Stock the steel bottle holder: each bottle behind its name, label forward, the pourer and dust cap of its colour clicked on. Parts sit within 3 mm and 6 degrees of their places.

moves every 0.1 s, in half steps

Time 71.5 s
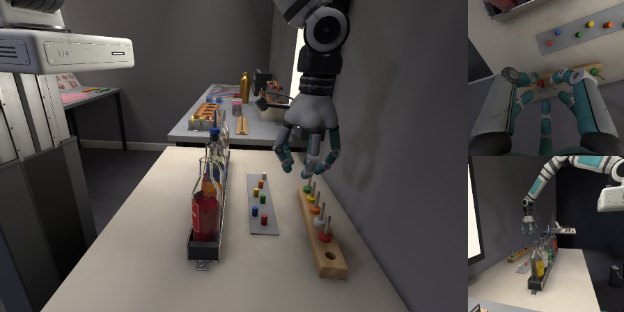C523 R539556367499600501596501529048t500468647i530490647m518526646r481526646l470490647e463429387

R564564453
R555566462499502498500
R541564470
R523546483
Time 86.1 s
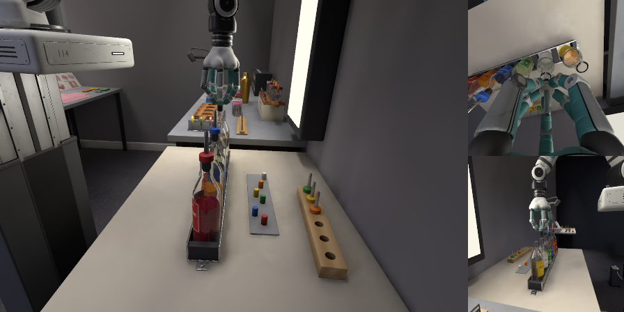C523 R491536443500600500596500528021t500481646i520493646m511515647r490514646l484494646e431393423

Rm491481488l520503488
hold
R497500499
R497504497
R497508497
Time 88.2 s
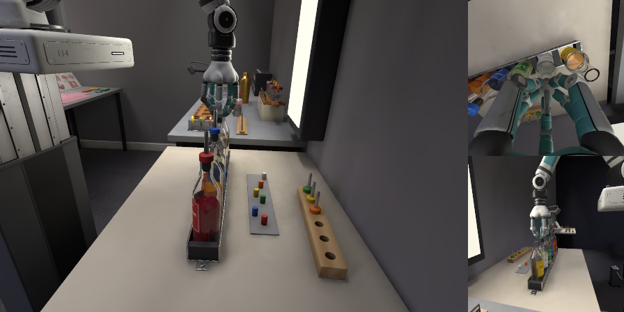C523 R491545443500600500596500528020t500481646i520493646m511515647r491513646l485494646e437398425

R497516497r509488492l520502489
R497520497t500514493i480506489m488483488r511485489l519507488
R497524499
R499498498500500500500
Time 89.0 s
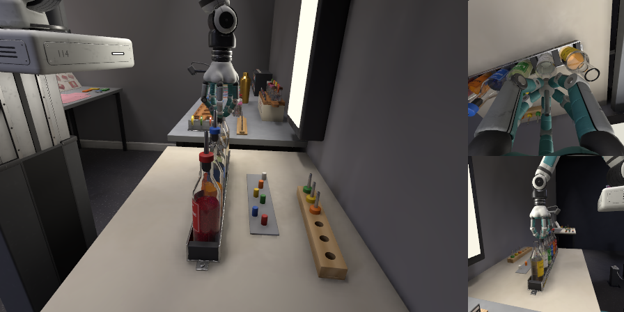C523 R491545443500600500596500528020t500480646i520493646m510515646r491513646l484495646e437398425

hold
R496498500t500511495i485505492m491487492r508488492l515505492
R496496500t500504499i495502498m497495498r503496498l505502498
R497494497t500499500i501500500m501500500r500501500l499500500
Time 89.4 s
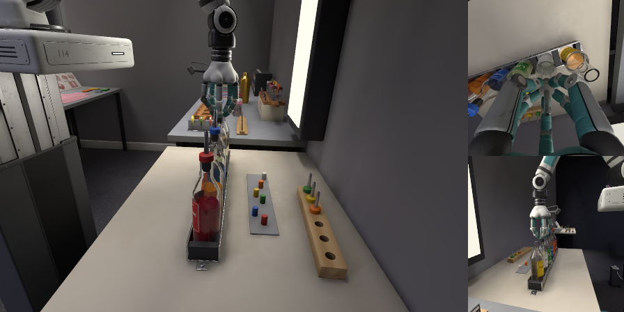C523 R491545443500600500596500528021t500480647i520493647m511516647r490514646l484495647e437398425

R497492497
R497484499t500499499m500500499r500500499
R499470498500498500500i500500499m500500499r500500499l500500499
R502444495500494500500t500497499i502499499m501502499r498502499l498499499
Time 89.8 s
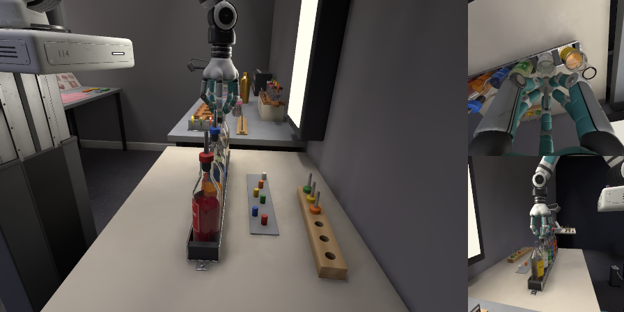C523 R491542443500600500596500529023t500479646i521493646m511516646r490515646l483495646e435396424

R511422491500490500500t500494500i506498500m504506500r495507500l491497500
R536428477500488500500t500490500i509497500m506508500r492510501l488496500
R563452465500488500500i508498501m506508501l489496501
R578494458500486500500r495506501
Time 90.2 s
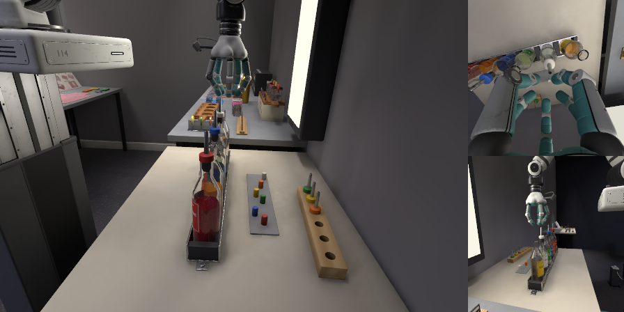C523 R499528438500600500593500537042t500470646i529490646m516523646r484523646l473491646e430392420

R582530454500486500500i502500500
R580550454500488500500
R577554456499488498500m501500500
R575556457499486498500
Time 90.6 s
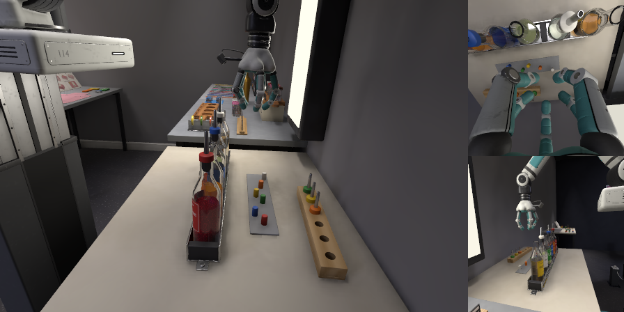C523 R517537429499600500589501546048t500468646i531490646m518526647r481526647l470490647e445403417

R573556458499486498500
R575558457499486498500
R575556457501488497500
R576556459501488497500
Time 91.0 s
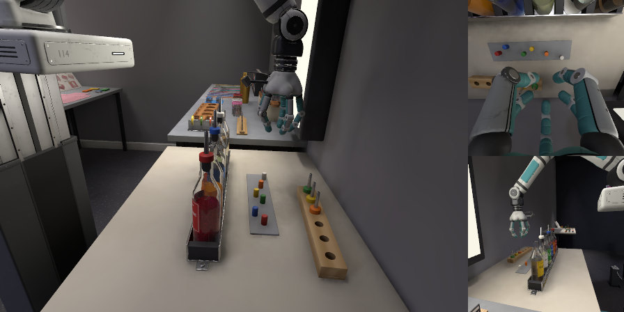C523 R535550420499600500583501555048t500468646i531490646m519526647r481526647l470490647e460419414

R574558460499486498500
R571562459499486498500
R568564460499488498500
R556566468501488497500
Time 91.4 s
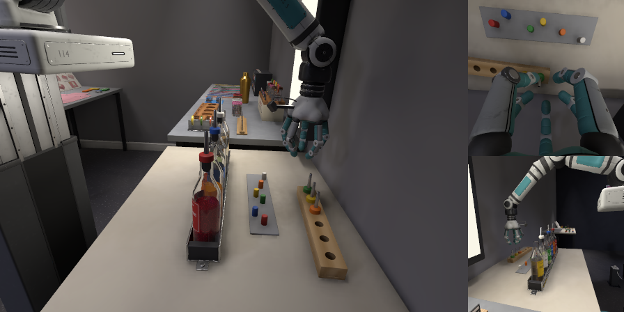C523 R551564411499600500577501563048t500468646i531490646m519526647r481526647l470490647e471440409

R542562476501490497500
R523542487499494498500
R506522495
R499508498
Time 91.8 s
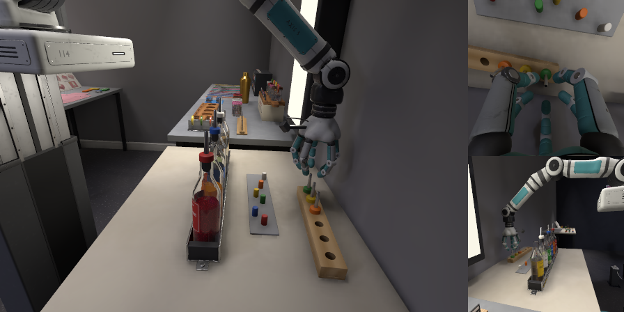C523 R558575408499600500574501567048t500468646i531490646m519526647r481526647l470490647e474453408

hold
hold
R497496499
R497500499t500501500i499500500m499498500r501498500l502501500
R497520499t500504500i496501500m497496500r503496500l505502500
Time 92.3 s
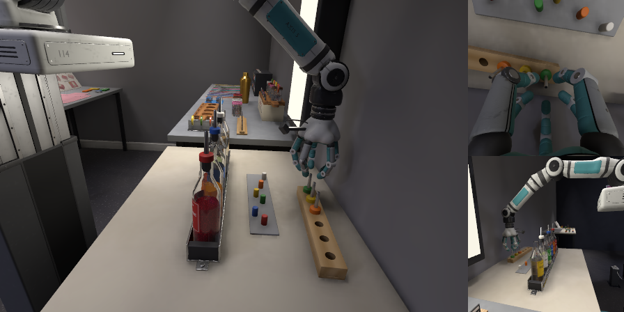C523 R558576407499600500574500567046t500469646i530490646m518525647r482525647l470490647e474454408

R497542499m497496500
R497558499501500497500t500504501i496501501m496496500r503496500l505502500
R499560498t500504501i496501501m496495500r503496500l505502500
R497542499t500504500i495501500r503496500l505502500
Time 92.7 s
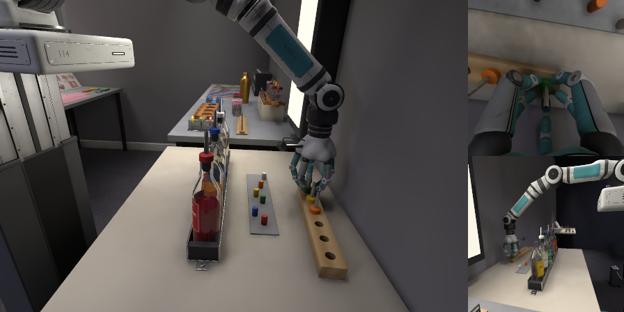C523 R558589407500600500574500567035t500474647i526492647m514520647r485521647l476492647e476464408

R497520499t500506500i494502500m497495500r503496500l506502500
R497506499t500506500i494502500m497495500r503496500l506502500
Rt500505500i495502500m497495500r503496500l506502500
Rt500506500i494502500m496495500r503495500l506502500
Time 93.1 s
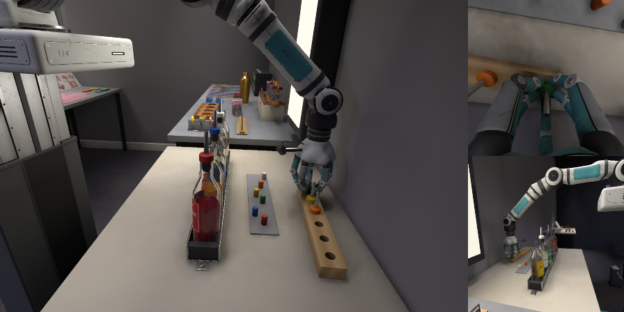C523 R558590408501600500574499567025t500479647i520493648m512516648r488516647l482494648e476466408

Rt500500499i499501499m499499499r503495500l501500499
Rt500500499r502497500
Rt500508496i490503495m493491495r505494496l510503495
Rt500514494i483506491m489485491r509489491l517506491
Rt500517491i477507487m486481487r512484487l522508487
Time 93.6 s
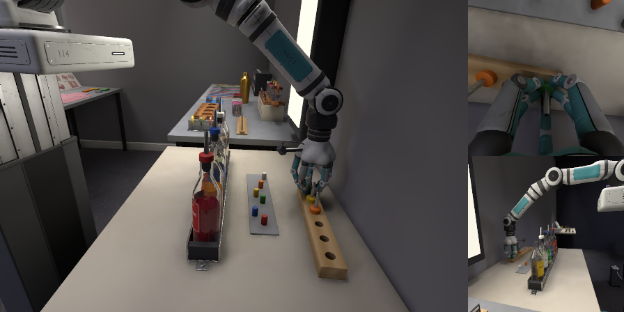C523 R558590408501600500574499567022t500480647i519494647m511515647r490514647l483494647e476466408

R497498497
R497490497t500516492i479507488l521506488
R495474498
R487442501t500515492m487481487
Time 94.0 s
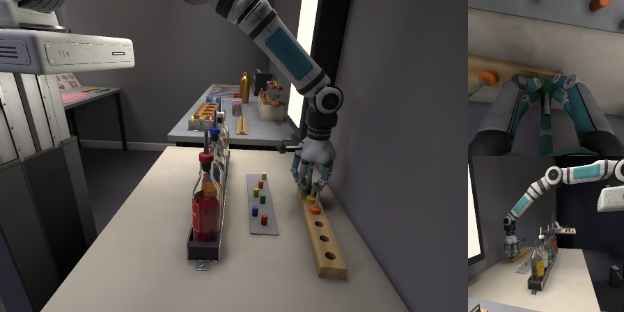C523 R558588407500600500574499567021t500481647i519494647m511515647r490514646l483495647e475463408

R477414504
R455408507
R432416511
R419424515
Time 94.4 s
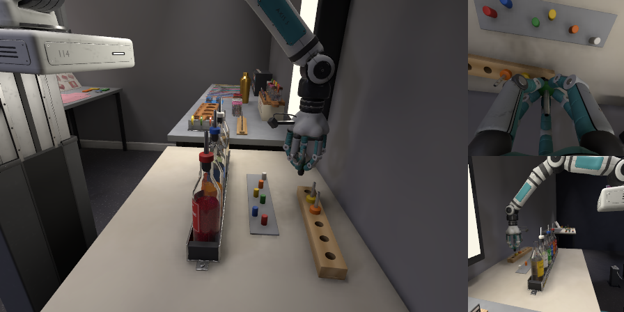C523 R549570409501600500574499567021t500481647i519494647m511515647r490514646l483495647e471440409

R413430518
R409436517
R406438516
R408438516
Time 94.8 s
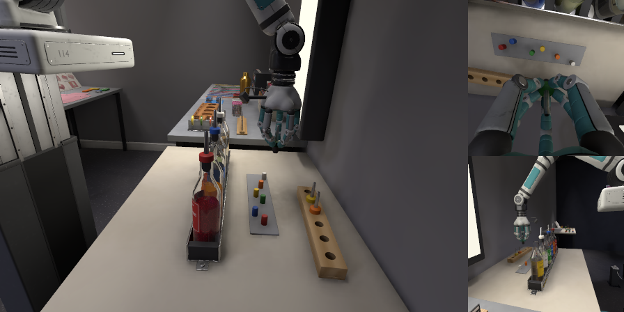C523 R529555413501600500574499567021t500481647i519494647m511515647r490514646l483495647e459417411

R409438517
R409438517
R409438517
R406442516
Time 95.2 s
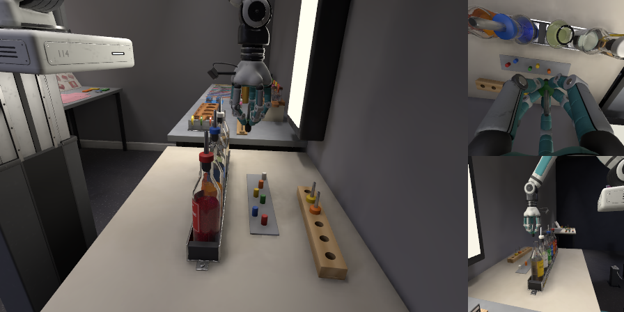C523 R509541417501600500574499567021t500481647i519494647m511515647r490514646l483495647e443400412

R409448517
R419468515
R435490512
R463504506
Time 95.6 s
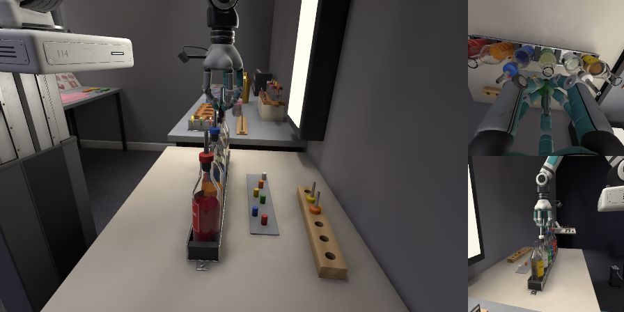C523 R491535421501600500574499567021t500481647i519494647m511515647r490514646l483495647e429391413

R487508501
R497506499
hold
Ri479505488m488480487
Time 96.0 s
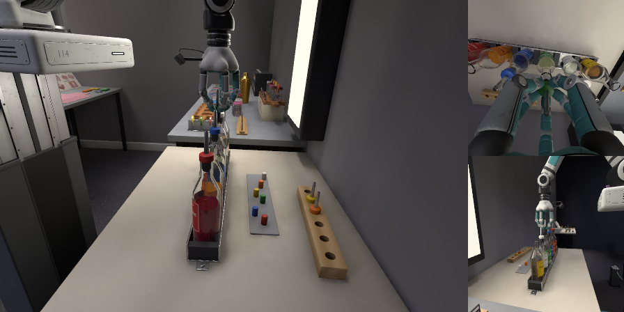C523 R490536421501600500574499567021t500481647i519494647m511515647r490514646l483495647e429391413

R497498497
hold
hold
R497500499
R497506499
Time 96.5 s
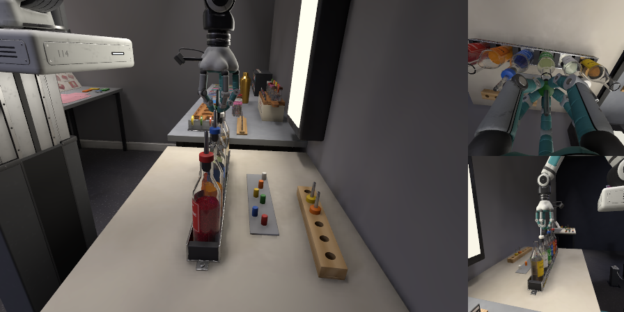C523 R490536421500600500574499567021t500481647i519493647m511515647r490514646l483495647e429391413

R495508498
R495508498
R495510498
R497510499
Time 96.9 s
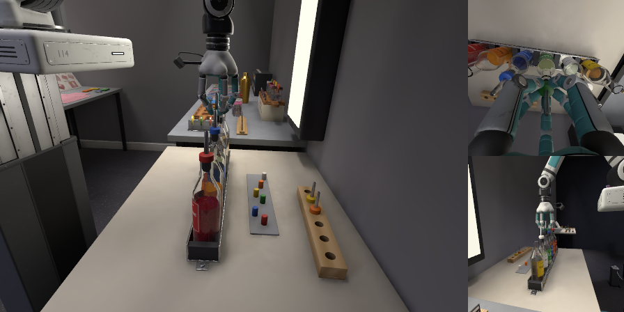C523 R489539421500600500574499567021t500481647i519493647m511515647r490514646l483495647e431392413

R499508498i479506488m487481487l521505488
R499508498
R497510497
R497510497
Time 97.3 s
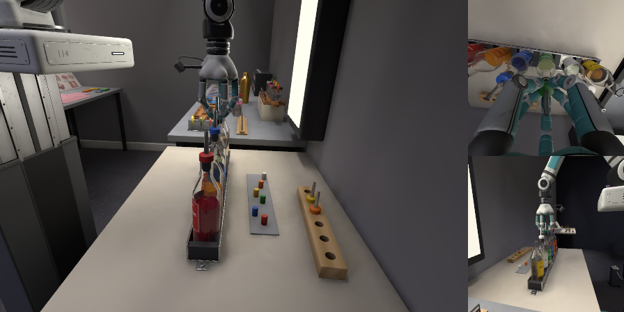C523 R489541421500600500574499567021t500481647i519494647m511515647r490514646l483495647e433394414

R497510499
R497508499
R497508499
R497510497
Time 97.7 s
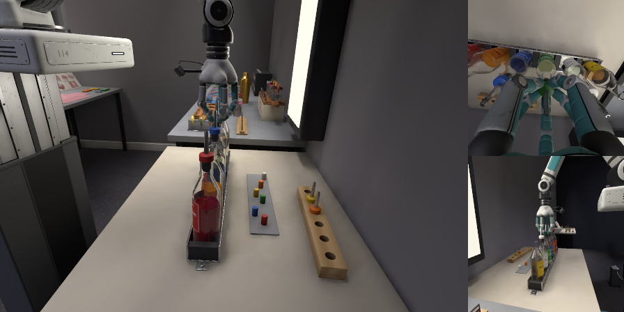C523 R489543421500600500574499567021t500481647i519494647m511515647r490514646l483495647e435395414

R497510499
R497510499
R497510499
R497512497
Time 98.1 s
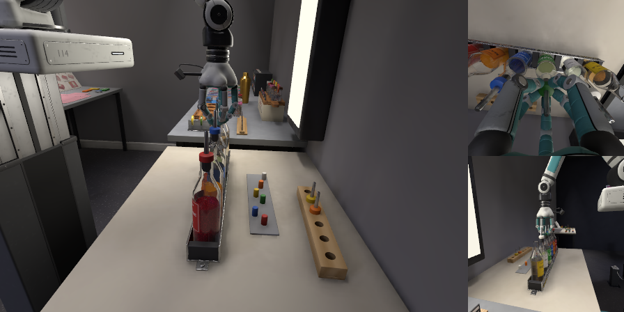C523 R489545421501600500574499567020t500481647i519494647m511515647r490514646l483495647e436396414

R497516497
R497522497
R497524497i479507488m486482487l521507487
R498498496
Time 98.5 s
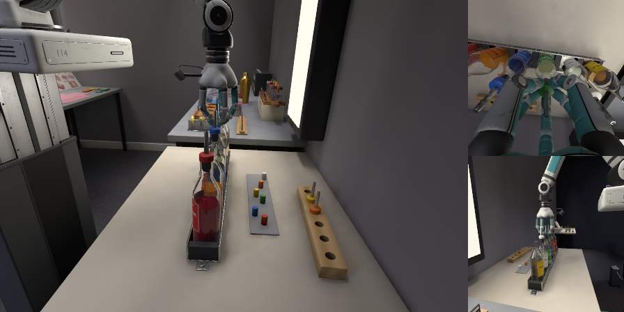C523 R490546421501600500574499567020t500481647i519494647m511515647r490514646l484495647e437396414

hold
R499502498
hold
hold
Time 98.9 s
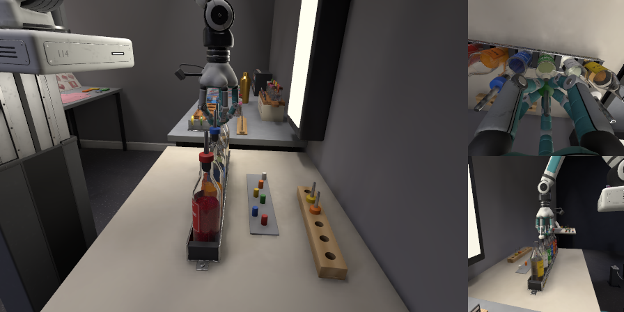C523 R490545421500600500574499567021t500481647i519494647m511515647r490514646l483495647e436396414

hold
R497498497t500509496i488504494m492489494r507491494l512504494
R497496497t500501500i499500500m499499500r501499500l501500500
R497494497t500499500i501500500m500501500r500501500l499500500
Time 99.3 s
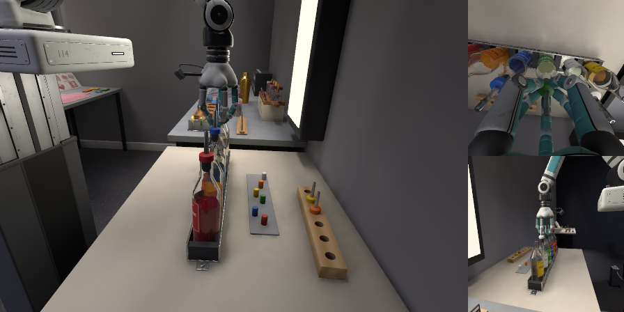C523 R490545421500600500574499567022t500480647i520494647m511516648r490515647l483495647e436396414

R497492497
R497484499t500499499i500500499m500500499r500500499l500500499
R499470498i500500499m500500499r499500499l500500499
R502444495498504501500t500496500i504498500m503503499r497503500l496499500
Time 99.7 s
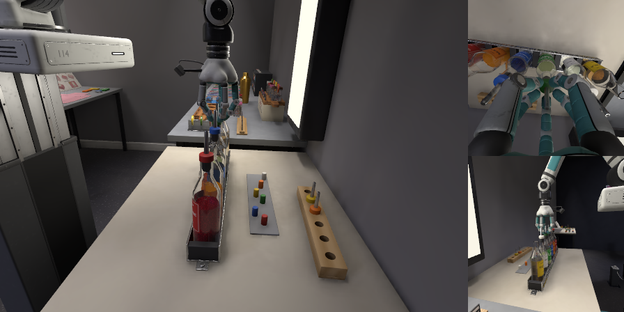C523 R490542421501600500574499567024t500479647i520494647m512517647r489515646l482495647e433394414

R511422491498510501500t500493500i507497500m505507499r495507500l491497500
R536428477500512500500t500490500i509497500m506509500r493509501l489496500
R559452462500514500500m505507500r494508500l491496500
R575494452500514500500
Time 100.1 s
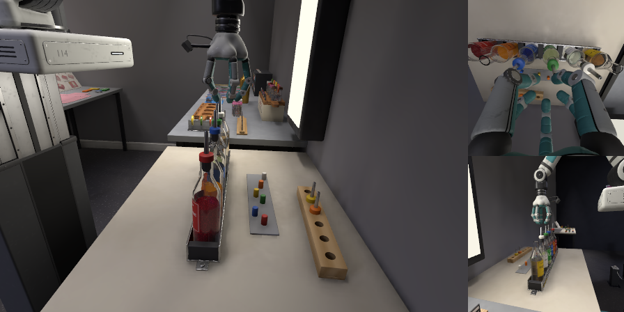C523 R497528416500600500580500560044t500469647i528491647m517524647r483523647l472491647e428391411

R580530450500512500500
R579550453500514500500
R576554454500514500500
R573556453499512498500
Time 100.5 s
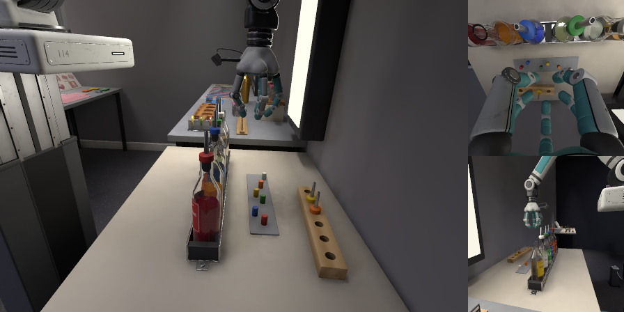C523 R516537406499600500585501552048t500468647i530490647m519526647r481526646l470490647e444402407

R571556454501512497500
R573558453501514497500
R573558453499514498500
R573556453499514498500
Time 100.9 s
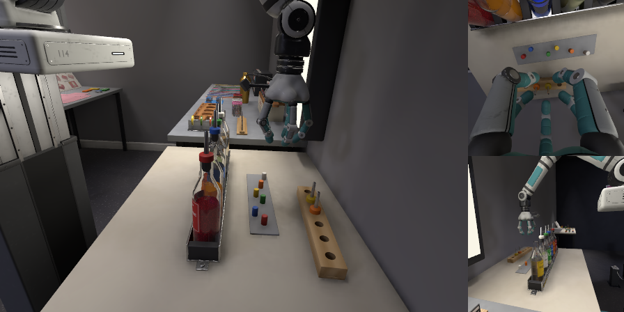C523 R533550396499600500590501543048t500468647i530490647m519526647r481526646l470490647e459417402

R574556455499512498500
R570560457499512498500
R567564458499514498500
R557566465499512498500
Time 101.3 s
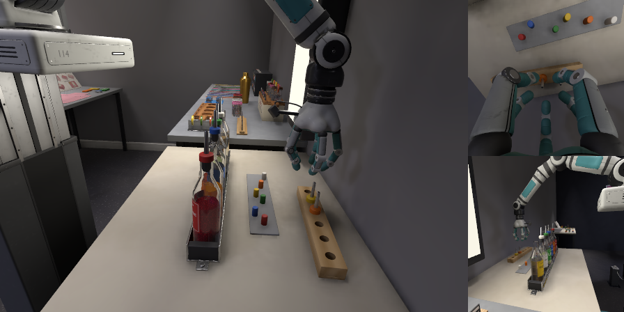C523 R549564386499600500594501533048t500468647i530490647m519526647r481526646l470490647e469438397

R540564473501510497500
R522544486501506497500
R506522495
R499506498
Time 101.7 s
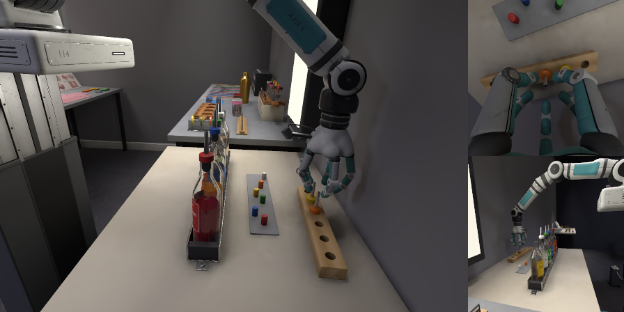C523 R555574383499600501596500529048t500468647i530490647m519526647r481526646l470490647e473452395

R497500499499500498500
hold
hold
R497522499t500504500i496501500m498497500r502498500l504502500
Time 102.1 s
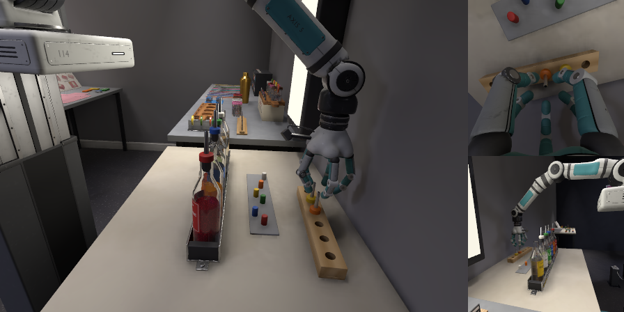C523 R555575383500600500596500529048t500468647i530490647m519526647r481526646l470490647e473452395

R497546497500502500500t500505500i495502500m497495500r503496500l505502500
R497562497t500505500i495502500l505502500
R499562498t500505500i495502500m497495500r502496500l506502500
R497544499t500505500i495502500m497495500r503496500l506502500
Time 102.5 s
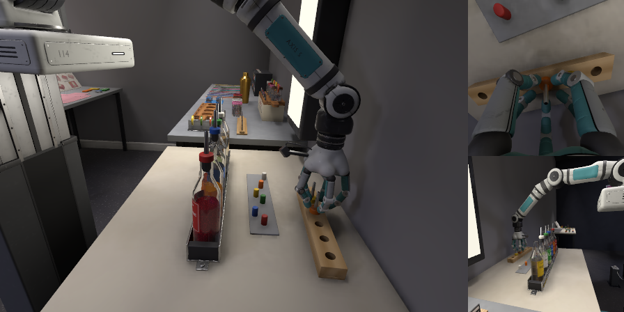C523 R555587382500600500596500528038t500474647i525492647m516521647r484522646l475492647e474463395

R497520499t500505500i495502500m497496500r503496500l506502500
R497504499t500505500i494502500m496495500r503496500l506502500
Rt500505500i494501500m496496500r503496500l506502500
Rt500505500i497501500m496495500r503496500l506502500
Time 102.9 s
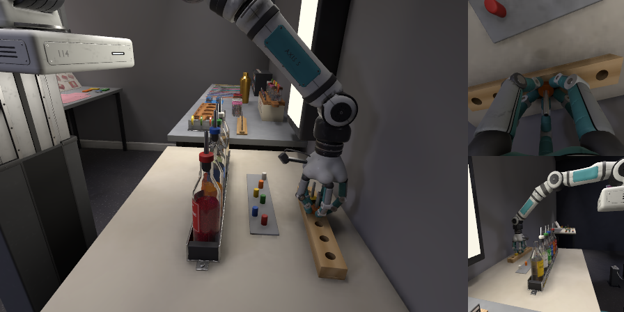C523 R555590382500600500596500528026t500479647i520494647m512517647r487518647l481494648e475466395

R497502499t500500499i499500499m499499499r503496500l501500499
Rr503496500
Rt500504498i495501498m497496498r501499499l505502498
Rt500510497i488503495m493490495r504494496l512504495
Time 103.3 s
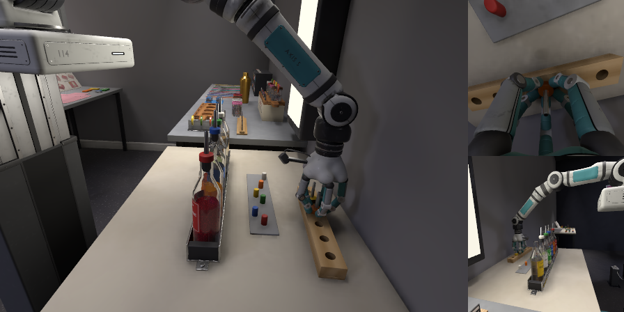C523 R555590382500600500596500528023t500479647i520494647m512516647r489515647l482494647e475466395

Rt500515494i481506491m489485491r509488491l519507490
R497500499t500517491i478507487m486481487r512484488l523507486
R497490499r511484489l522507487
R497476499t500515492
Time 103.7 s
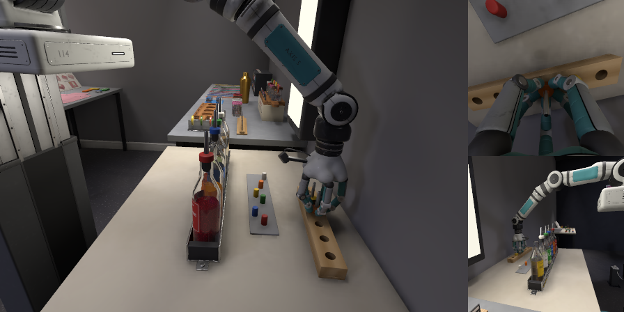C523 R555589382500600500596500528021t500481647i519495647m511515647r489515646l483495647e475465395

R493442499i479506488l522506487
R484412499
R462404498
R439410497
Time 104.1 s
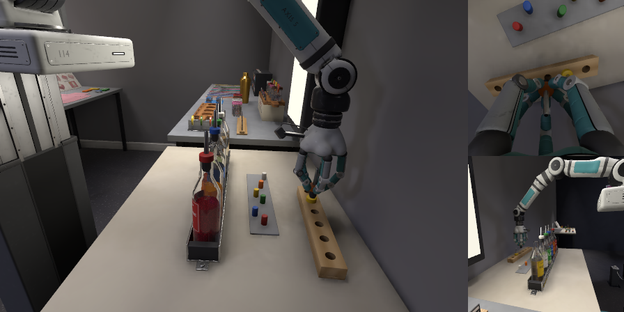C523 R550571382501600500596499528021t500481647i518495647m511515647r489515646l483495647e472447395

R425418495
R416426494
R410434495
R408438496
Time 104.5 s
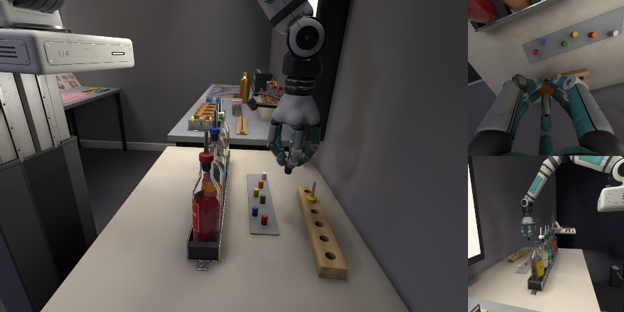C523 R531556381501600500596499528021t500481647i518495647m511515647r489515646l483495647e461423395

R408440496
R405440495
R405440495
R405442495i479505488m488481488r512485489
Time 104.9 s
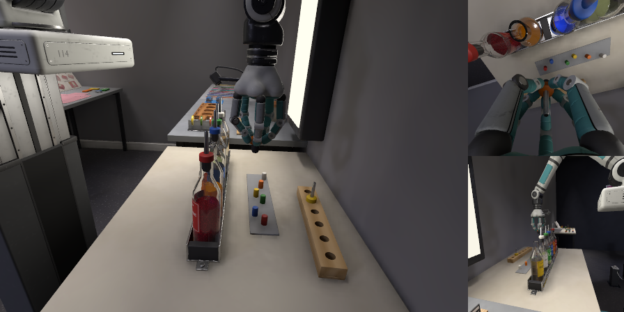C523 R511542381501600500596499528021t500481647i518495647m511515647r489515646l483495647e446405395

R405446495
R407452494
R419470495
R435492497
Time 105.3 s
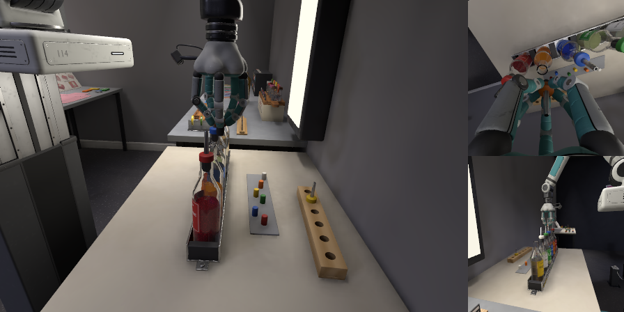C523 R492534380501600500596499528021t500481647i518495647m511515647r489515646l483495647e430393396

R463506497
R486510498
hold
hold
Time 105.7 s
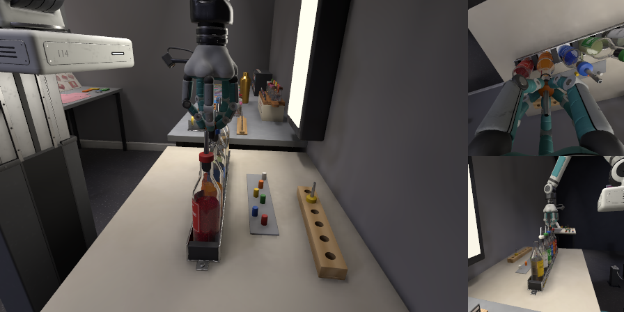C523 R489536380500600500596500528021t500481647i518495647m511515647r489515646l483495647e429392396

hold
hold
R499500498
R499506498
R497510499
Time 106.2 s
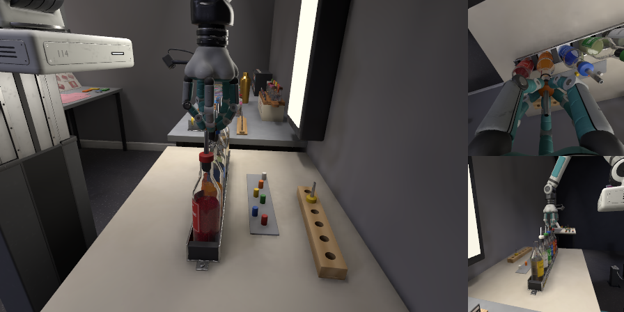C523 R489537379500600500596500528021t500481647i518495647m511515647r489515646l483495647e430392396

R497510499
R497510499
R497510499
R497508499
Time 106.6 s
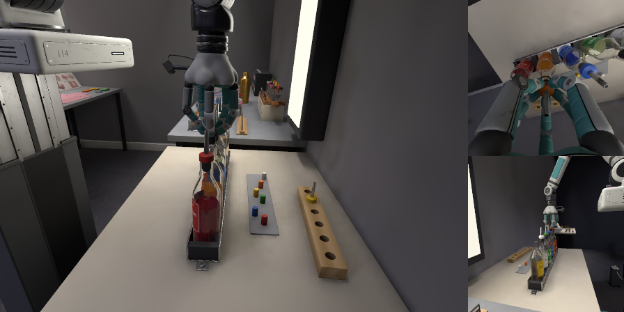C523 R489540379500600500596500528021t500481647i518495647m511515647r489515646l483495647e432394395

R497508499
R497510499
R497510499
R497510499
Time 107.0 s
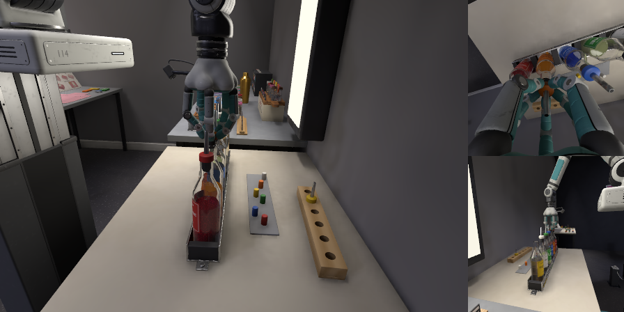C523 R489542379500600500596500528021t500481647i518495647m511515647r489515646l483495647e433395395

R497510499m488480487r511484488
R497510499
R499510498
R499510498
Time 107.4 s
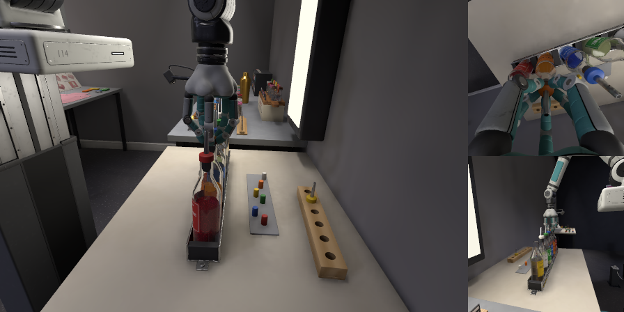C523 R489545379500600500596500528021t500481647i518494647m511515647r489514646l483494647e435396394

R497508499
R497508499
R498514501
R498518501
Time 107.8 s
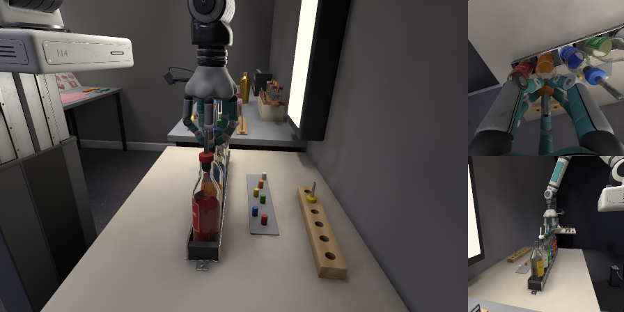C523 R489545379500600500596500528021t500481647i518494647m511515647r489514645l483494647e436397394

R497522499i479507488m487482487r511485490l522507487
R501500497
R500500500
R500502500
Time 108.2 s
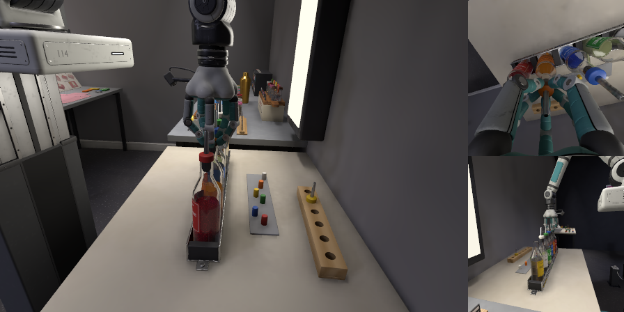C523 R489545379500600500596500528021t500481647i518495647m510515647r489514646l483494647e436397394

hold
hold
hold
Ri480506488m488482488l521507487
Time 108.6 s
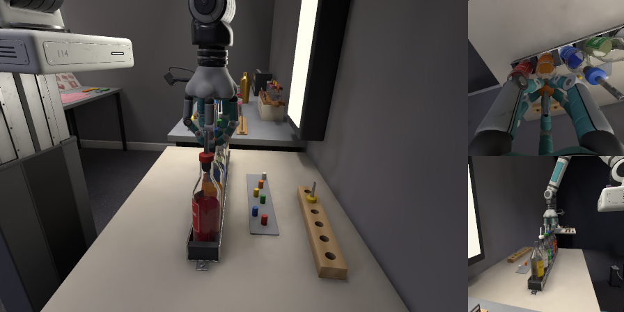C523 R489545379500600500596500528021t500481647i518495647m510515647r489514646l483494647e436397394

R497500499t500507497i490503495m494491495r506493496l511504495
R497496499t500499500i499500500m500499500r500500501l501500500
R498494501i501500500m500501500r500501500l499500500
R498492501r500500499
